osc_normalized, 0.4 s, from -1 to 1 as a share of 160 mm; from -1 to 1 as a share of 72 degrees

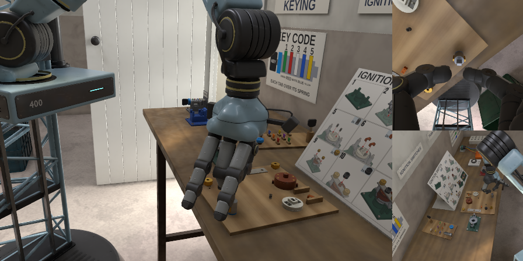R 694 -22 74, -1 0 -100, -3 -100 0, 16, tips 0 -21 158, 30 125 157, 0 18 160, -30 123 158. Camera 887 -555 376, -44 83 -33, 88 48 3

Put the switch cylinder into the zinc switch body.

[-0.004, -0.023, -0.099, 0.000, 0.000, 0.000, 0.78, 0.000, 0.000, 0.000, 0.000, 0.000, 0.000, 0.000, 0.000, 0.000, 0.000, 0.000, 0.000]
